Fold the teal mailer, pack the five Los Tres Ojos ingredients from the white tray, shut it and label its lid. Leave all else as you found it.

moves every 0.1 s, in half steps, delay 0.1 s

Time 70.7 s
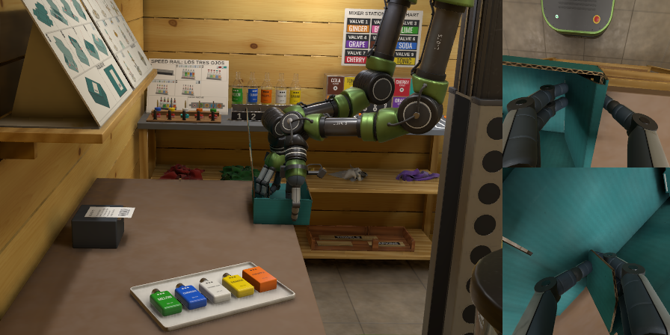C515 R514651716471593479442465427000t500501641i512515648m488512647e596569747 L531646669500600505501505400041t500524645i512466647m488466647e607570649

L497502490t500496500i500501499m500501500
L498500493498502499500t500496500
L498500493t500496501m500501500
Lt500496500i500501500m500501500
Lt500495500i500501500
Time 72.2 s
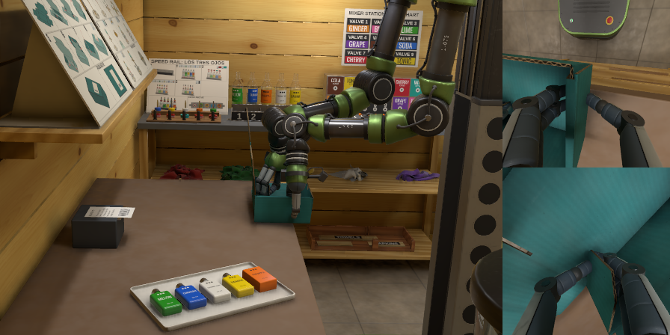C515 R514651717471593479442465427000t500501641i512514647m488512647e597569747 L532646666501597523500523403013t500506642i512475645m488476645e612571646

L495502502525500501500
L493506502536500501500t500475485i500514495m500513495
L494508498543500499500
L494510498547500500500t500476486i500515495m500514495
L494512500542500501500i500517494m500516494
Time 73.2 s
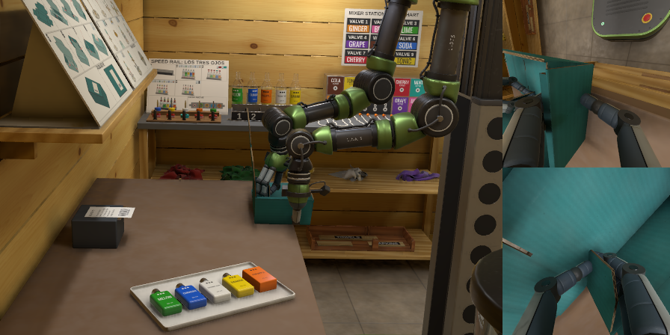C515 R514651717470593479442465427000t500501641i512514647m488512647e596569747 L532649664500582557500557418006t500500640i512476645m488477645e614571644

L495526507
L495524507
hold
hold
L495526507
L495530507
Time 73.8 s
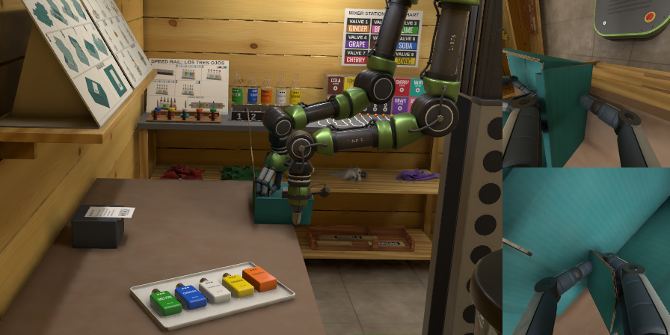C515 R514651717470593479442465427000t500501641i512514647m488512647e596569747 L532649664500581558501558419008t500499638i512474644m488474644e614571644

L495532507
L495534507
hold
hold
Lt500481491
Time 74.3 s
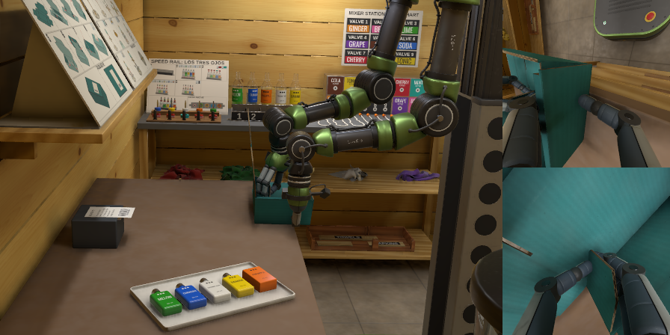C515 R514651717470593479442465427000t500501641i512514647m488512647e596569747 L532650664500581559500559419008t500498637i512472644m488472644e613571644

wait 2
Lt500490496i500513498m500514498
Lt500500499i500501500m500501500
L497532507t500502500i500499500m500499500
hold
Lt500517510i500500502m500500502
Lt500509508i500508502m500508502
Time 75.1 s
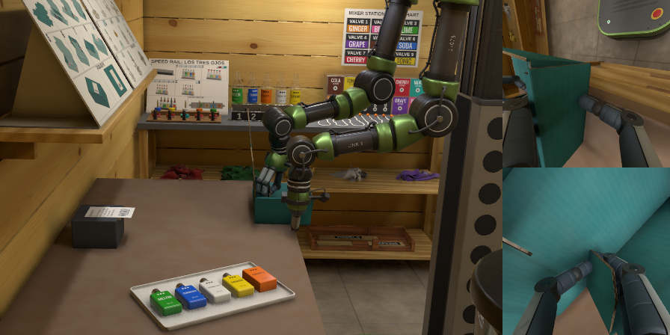C515 R514651717471593479442465426000t500501641i512514647m488512647e596569747 L531651664499578563499563422020t500499635i512463644m488463644e613571644

L499514504506500496500t500498501i500518499m500518499
L499510502501500496500t500485492i500527496m500527495
L499500502493500497500t500484491i500525496m500526495
L499486502482500497500t500488494i500517498m500516498
L499476502475500497500t500492496i500507500m500506501
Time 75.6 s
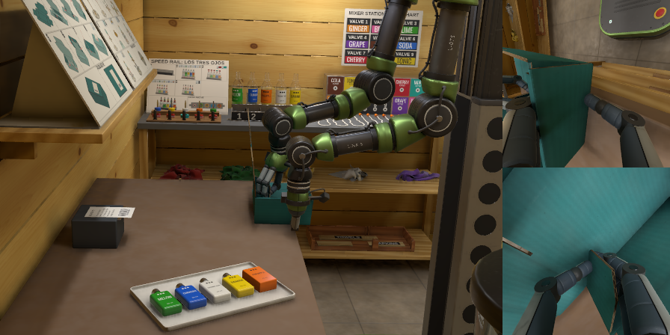C515 R514651717471593479442465426000t500501641i512514647m488512647e596569747 L531651665499578563499563422016t500506641i512472643m488473643e613571644

L499472504477500498500t500498500i500496503m500495503
L499474504481500499500t500502502i500491503m500492503
L500484506481500499500t500500502i500498501m500498501
L500492511477500498500t500523504i500503501m500502501
L500498513471500498500t500526503i500504501
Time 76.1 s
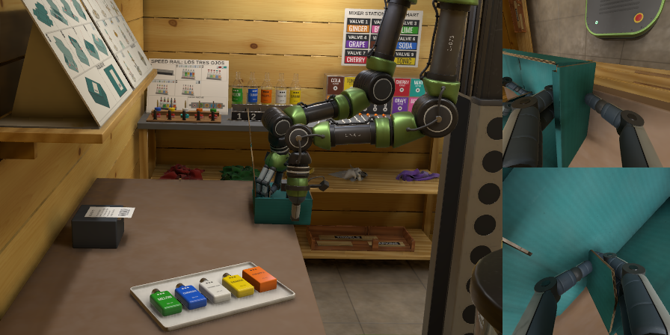C515 R514651717471593479442465426000t500501641i512514647m488512647e597569747 L531647665500588548500548412017t500507643i512472646m488472646e615571644

L499498515466500500500t500521502m500502501
L500500513461500501500t500504500
L499498515461500501500t500497500
L499498515460500500500t500495500
L499498515464500499500
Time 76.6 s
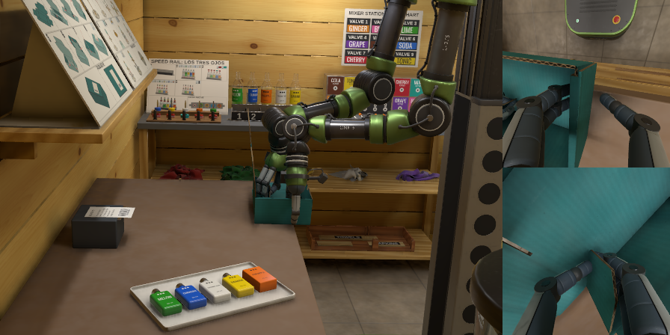C515 R514651717471593479442465426000t500501641i512514647m488512647e597569747 L531646667500597526500526403035t500528646i512476647m488476647e612571646

L500500511470500500500
L499500508478500501500
hold
hold
hold
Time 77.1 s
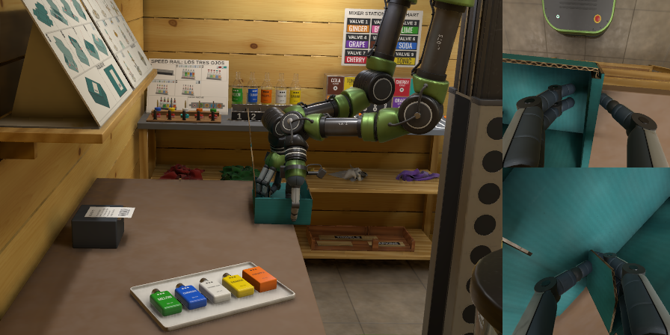C515 R514651717471593479442465426000t500501641i512514647m488512647e597569747 L531646669500600505500505400032t500525646i512476647m488476647e607570649

hold
Lt500495500i500505500m500505500
L499502497
L498502495t500494500i500506500m500505500
L498500493498500499500t500494500i500506500m500505500
L499500491t500495500i500506500m500505500
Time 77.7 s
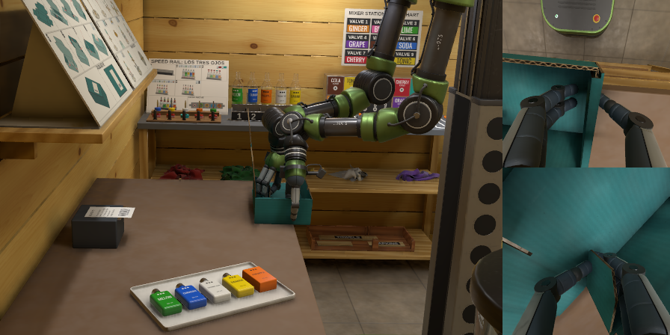C515 R514651717471593479442465426000t500501641i512514647m488512647e597569747 L531646668500600505500505400022t500520646i512481647m488480647e607570649

L501500492t500494500i500506500m500505500
L500502494497500501500t500494500i500506500m500506500
L500502496t500494500i500506500m500506500
Lt500499500i500503500m500506500
L499500497500500500500t500498499i500503499m500502499
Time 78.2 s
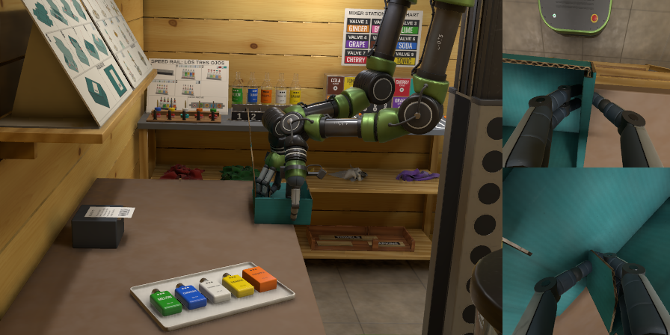C515 R514651717471593479442465426000t500501641i512514647m488512647e597569747 L531646667500600504500504400007t500512646i512488647m488487647e607570649

L499500497507500498500t500486493i500511495m500510495
L499498497515500499500t500475486i500520490m500519491
L500494496526500499500t500469479i500527485m500525486
L500490496532500499500t500470481
L499488497530500500500t500471482
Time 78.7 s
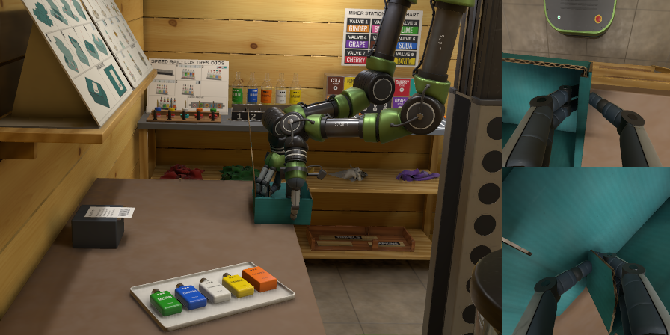C515 R514651717471593479442465426000t500501641i512514647m488512647e597569747 L531646667501599511500511401003t500509644i512489647m488489646e609570647

L499488497523500502500
L500492500515500501500m500525486
L498496499513500500500
L499500497519500501500
L498504495528500500500
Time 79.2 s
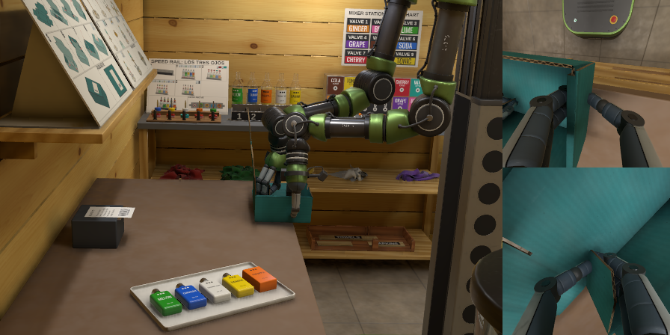C515 R514651717471593479442465427000t500501641i512514647m488512647e597569747 L531645666500596526500526404002t500508644i512489647m488489647e612571646

L499508491537500499500t500473484m500526486
L499512491540500500500
L501512492542500501500t500474485i500529484m500527485
L501514492540500500500
L502518494534500500500t500476486i500530482m500529483
